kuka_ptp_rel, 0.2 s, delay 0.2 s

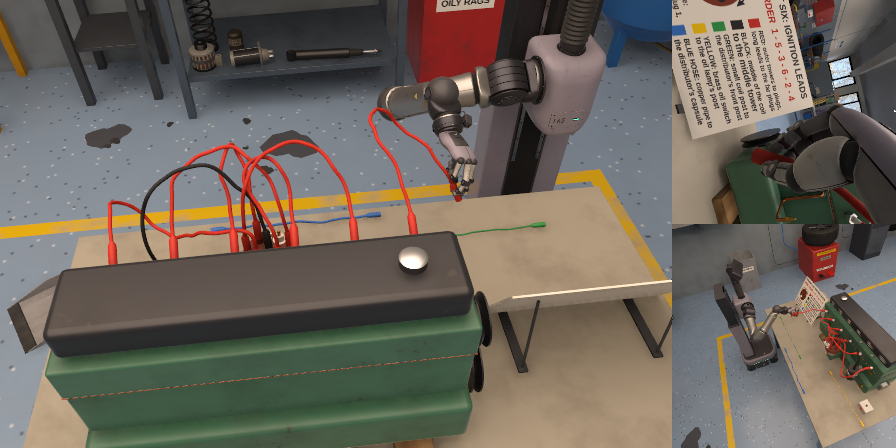R joints 148 104 68 120 -99 -70 -10, 437 -375 238, 41 -24 -88, 87 39 30, 7, tips 14 33 105, 18 54 106, 2 53 105, -9 32 49. Torso joints 582. Base. Camera 1334 -678 1102, -69 4 -72, 10 99 -4

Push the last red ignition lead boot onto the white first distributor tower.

GRIP(0.0)
